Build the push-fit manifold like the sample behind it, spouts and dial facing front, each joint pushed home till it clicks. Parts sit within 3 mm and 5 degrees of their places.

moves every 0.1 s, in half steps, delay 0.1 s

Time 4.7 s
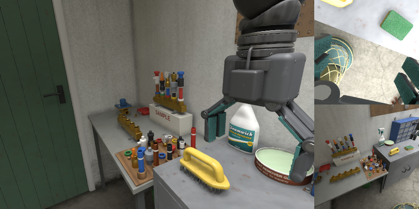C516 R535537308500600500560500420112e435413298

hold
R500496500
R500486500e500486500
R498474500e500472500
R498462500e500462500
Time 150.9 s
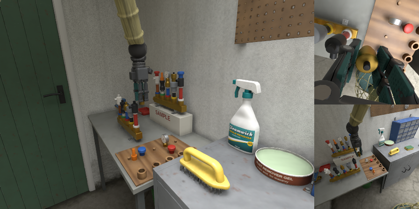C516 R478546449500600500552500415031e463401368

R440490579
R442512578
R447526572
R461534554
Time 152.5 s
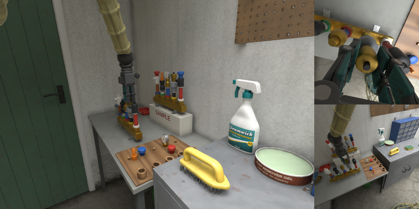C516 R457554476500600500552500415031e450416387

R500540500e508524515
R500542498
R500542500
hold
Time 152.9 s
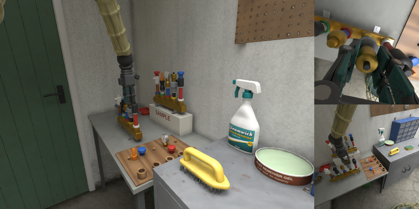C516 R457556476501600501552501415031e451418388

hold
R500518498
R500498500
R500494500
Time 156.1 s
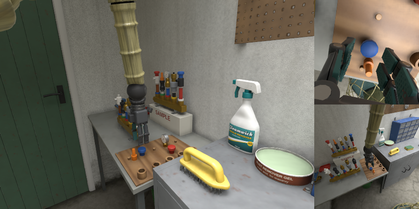C516 R476592423500600499552500415051e469421384

hold
hold
hold
R500518500
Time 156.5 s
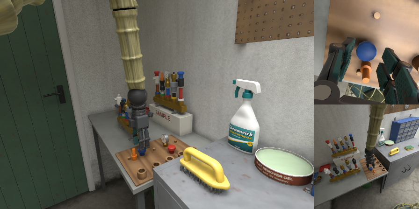C516 R477595422500600500552500415051e469424386

R500536500
R498540500
R498532500
R498518500
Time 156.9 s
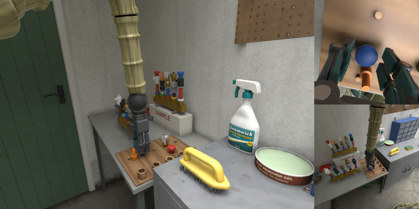C516 R477602422500600499552500415051e470429389

hold
hold
R500498500502500500460
R500498500502500500460
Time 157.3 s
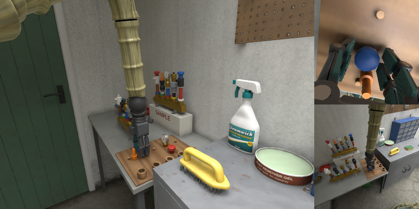C516 R477604422500600500552500415051e470431391

R500500500500500500460
R500500500500500500463
hold
hold
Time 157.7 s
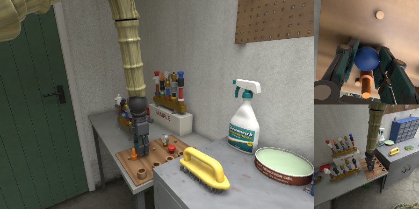C516 R477604422500600500552500415036e470430391

hold
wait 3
R500478500
R498452502e501462474
R494428517e495446464
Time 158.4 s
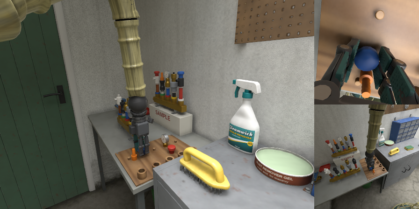C516 R477602422500600500552500415036e470429390

R490414530e487442463
R488408544e481440462
R486408548e481446464
R487410550e481452466
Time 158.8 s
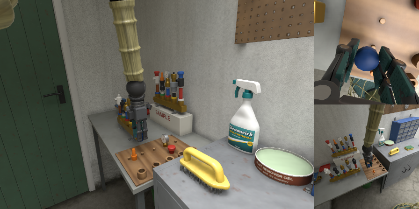C516 R475585428500600501552501415036e467416382

R487408550e481454466
R486408548e482460468
R487408550e482464470
R485410550e482468472
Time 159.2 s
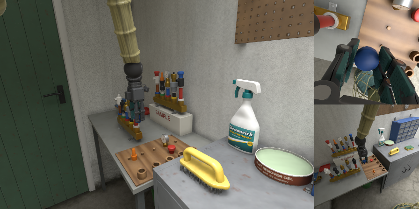C516 R472565439500600500552500415036e463406374

R485412552e483474476
R484424561e483486490
R481438569e483498506
R482468565e487512520
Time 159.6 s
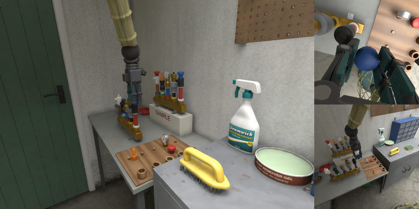C516 R469546451500600500552500415036e459400369

R485490554e489520524
R492502529e494514517
Re499504506
hold
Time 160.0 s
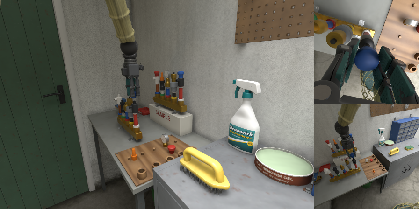C516 R466542462500600500552500415036e456403373

R500500498
hold
R500512500
R500522498
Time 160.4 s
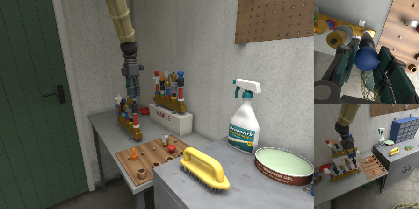C516 R466542462500600500552500415036e456403373

R500526498
R500526500
R500522500
R500522500
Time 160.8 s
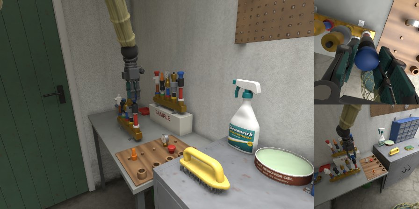C516 R466547461500600500552500415036e457406376

R500532500
R498538500
R500540498
R500542500
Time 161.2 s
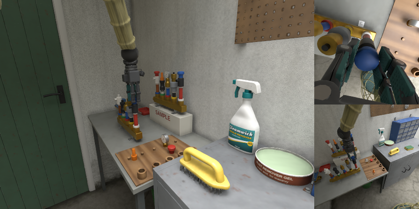C516 R466550462500600501552501415036e457408378

hold
hold
R500520498
R500500498
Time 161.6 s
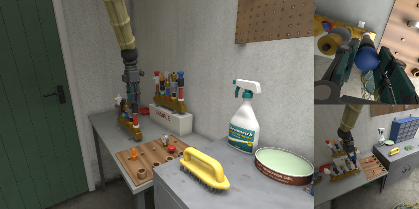C516 R466550462500600501552501415036e457408378

R500496500
hold
hold
R498496500498500500511
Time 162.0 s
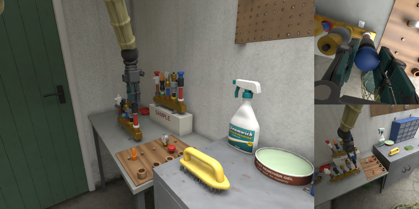C516 R466550462500600501552501415036e456407377

hold
hold
R500500498
R500488498
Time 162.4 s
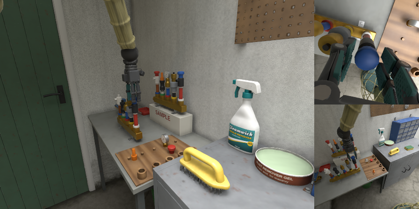C516 R466549462500600500552500415047e456407377

R500466498e506484481
R500444482
R502430457500502500500
R503440431500506500489
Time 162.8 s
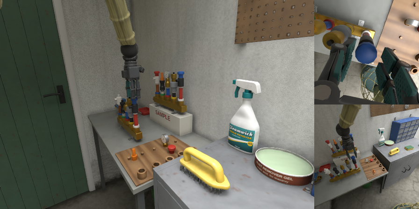C516 R466543460500600500552500415047e457403373

R502472411500510500500
R504514407498510500500
R503552419498510500500
R503578431498510500500
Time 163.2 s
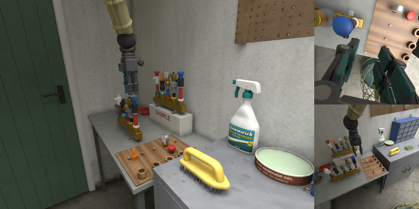C516 R467536443500600501547501412036e456392360

R502588441498508500500
R501592447500506500500e515532536
R502594453500504500500e516538542
R502596455500504500500e513544549
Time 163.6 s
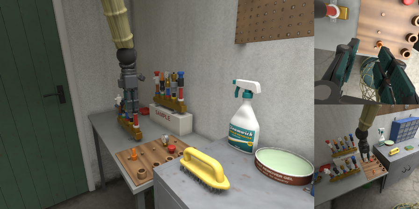C516 R468555429500600500542500409036e457396365

R502598457500506500500e511550551
R500594458e511554551
R500592458500502498500e513558551
R501582462500502498500e512554545
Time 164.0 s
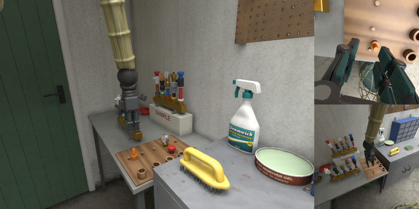C516 R468576420499600500538500408036e460407376

R500566470500502500500e509546535
R500540482500502500500
R499516492
hold
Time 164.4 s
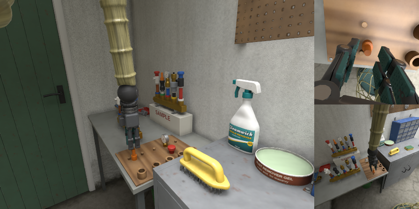C516 R469590414500600500537500407036e462417384

hold
hold
R500516500
R500534500
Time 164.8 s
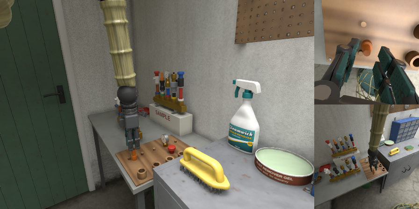C516 R469591413500600500537500407036e462417384

R500550500
R500558502
R500550500
R500534500
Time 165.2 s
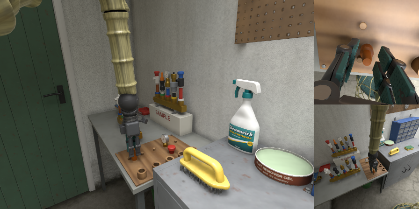C516 R469601413500600500537500407036e463426390

R500516498
hold
R498500500
R498500500500500500464
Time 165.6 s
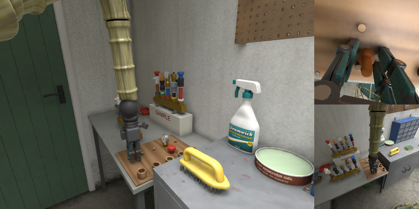C516 R469606413500600500537500407036e463430393

hold
R500500500
hold
hold
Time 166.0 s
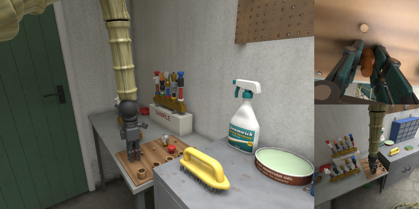C516 R468606414500600500537500407023e463430393

hold
R501476496
R500450498
R484430516
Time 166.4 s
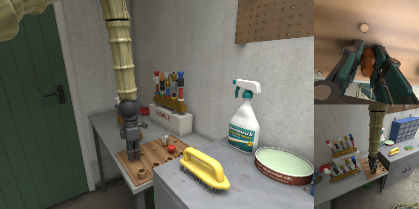C516 R468604414500600501536501407022e463429392

R463426539500498500500
R450436561
R445444574498496500500
R446448580500494500500
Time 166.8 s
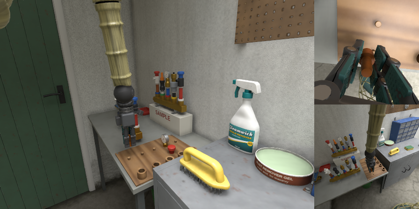C516 R462590421500600500538500407022e455417386

R448448582e467482494
R452450581500496502500e473488496
R457448584500494502500e474492499
R461452588500494500500e476498503
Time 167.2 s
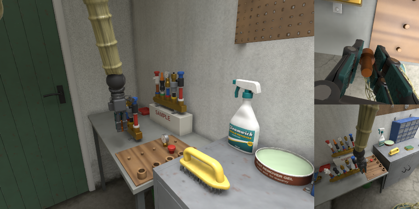C516 R451578439500600500541500409022e446413385

R466452589500494500500e481504507
R470454593502494500500
R476454594502494500500
R481454595500494500500
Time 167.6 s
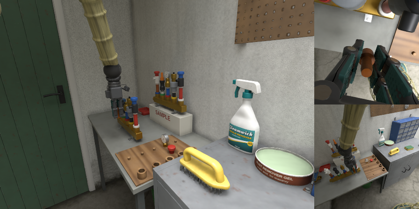C516 R443568458500600500545499411022e441414387

R484452595500494502500
R489452596502494502500
R495456596502494500500
R499468599
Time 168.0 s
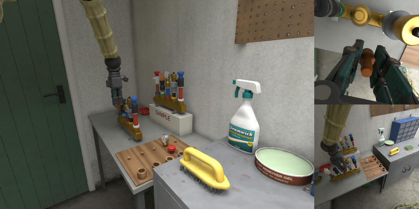C516 R439557479500600499549499413022e439419391

R503484598502496500500e507560537
R505494586502496500500e511560535
R508500561
R504500532
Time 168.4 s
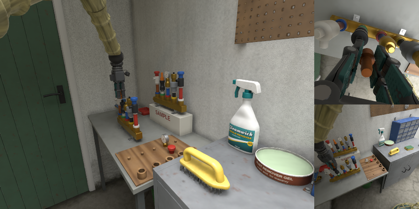C516 R439552499500600499552499415022e439430398

hold
hold
hold
R502512500
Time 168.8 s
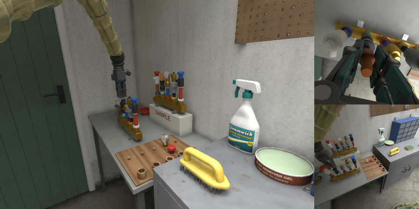C516 R440552504500600500552500415022e440434400

R500522500502498498500
R498526500
R498522500
R500522498
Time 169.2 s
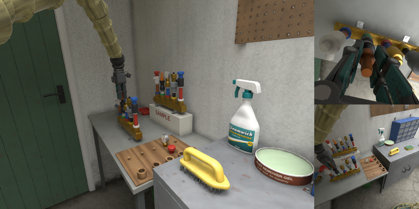C516 R440556504501600501553500415022e439435401

R502524500
R500532500
R500538500
R500542498
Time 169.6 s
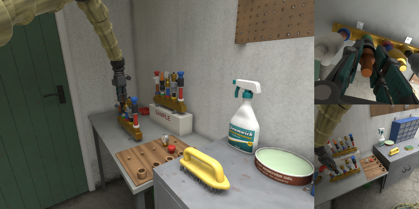C516 R440560504501600501553500415022e439438402

hold
hold
hold
R500520498
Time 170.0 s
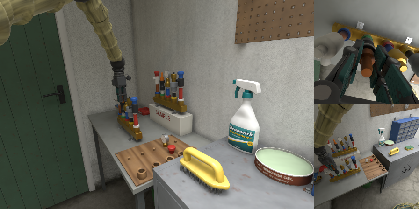C516 R440560504501600502553501415022e439438403

R500500500
R500496500
hold
hold
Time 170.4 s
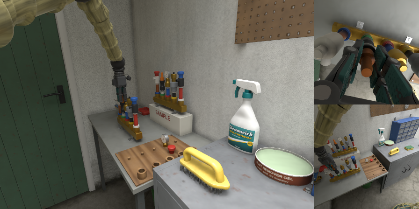C516 R440560504500600501553500415022e439438402

R500496500500502498511
hold
R500498498500500500500
hold
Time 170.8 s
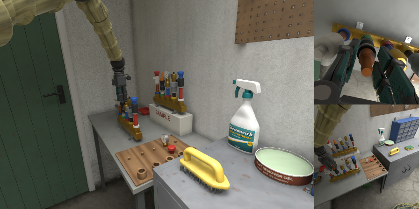C516 R440560504501600501552500415033e438437402

R500488500
R500464500
R501436496
R508414487500498500500
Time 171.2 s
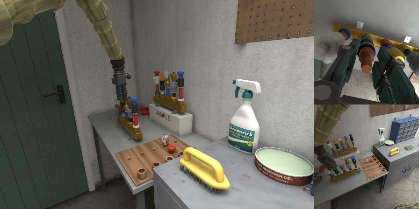C516 R440557504501600501552500415033e439435401

R526414470500494500500
R548434449500490500500
R562464433498484500500e554440450
R571486424498480500500
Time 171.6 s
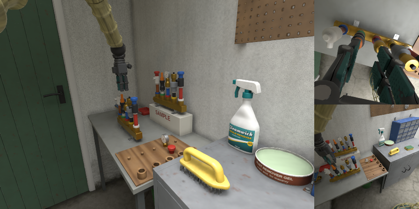C516 R446540497501600502556501417033e442422393

R572502422498476500517
R572506422498474500500
R570504422498472500500
R572504420498470500500
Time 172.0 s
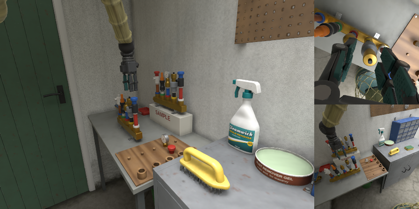C516 R461539481500600501569501428051e456412382

R574504419498470500500e573476446
R572504420498470500500e573480444
R570512422498470500500e571486446
R567524424498470498500e568496453
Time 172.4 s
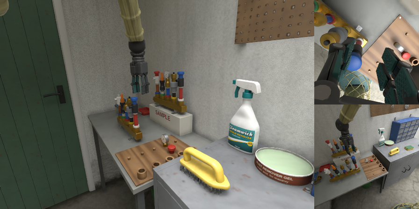C516 R477540464500600501584501446050e472406370

R563542431500474498500e562508465
R555564440498478500500
R548578449498482500500
R544582452500484500500
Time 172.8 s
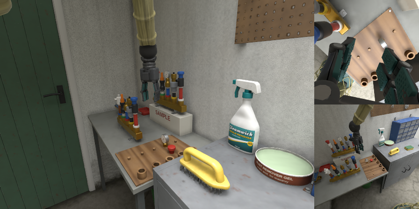C516 R491549449500600501593500464050e486408362

R544582450500484500500
R543582448500484500500
R546582449500486498500
R546584449500488498500
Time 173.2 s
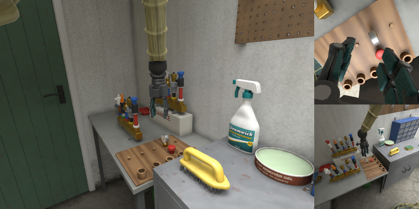C516 R501567438499600501597501476050e496416363

R542582452500490500500e543546504
R540582452500490500500e545550504
R531574464500492498500e532548512
R516564482e515542520
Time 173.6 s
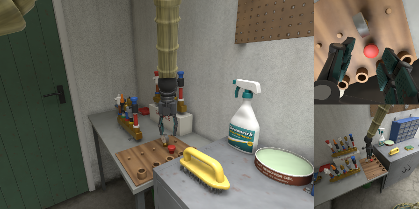C516 R511586428500600500599500484050e505426364

R503544494e503530520
R500518498500500500500e499512510
hold
hold
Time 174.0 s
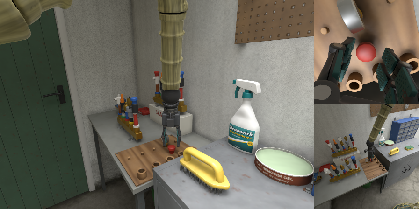C516 R513596425500600500599500486050e508433367

hold
R498516500
R496532499
R498538498
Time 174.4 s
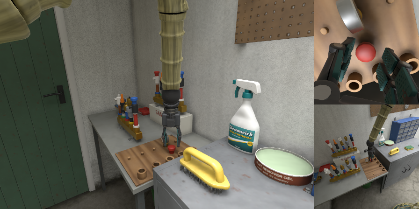C516 R513596425500600500599500486050e507433368

R500530500
R498518500
R498504500
hold
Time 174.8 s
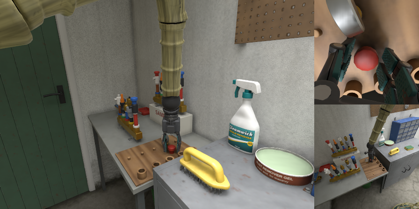C516 R513604425500600500599500485050e507438371

R500498498500500500460
R500500500500500500460
R498500500500500500460
R498500500500500500462
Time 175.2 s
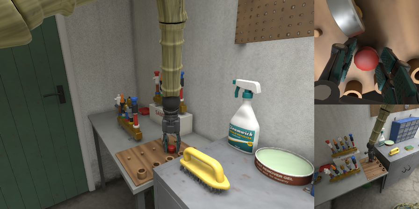C516 R513604425500600500599500485038e508438371

hold
hold
R500476500
R498450500
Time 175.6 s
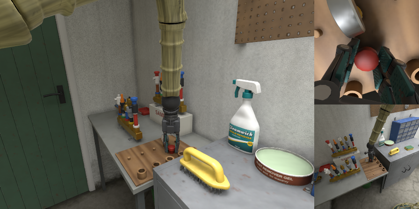C516 R513604425500600500599500485036e508438371

R495424505
R487410512
R474408530e480446472
R459416544e474454485
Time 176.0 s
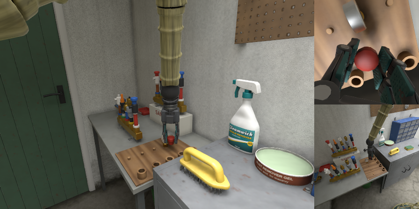C516 R513592425500600501599500485036e506428365

R455422553e467462494
R453420555e467464496
R453420555e467466496
R455422553e467470498
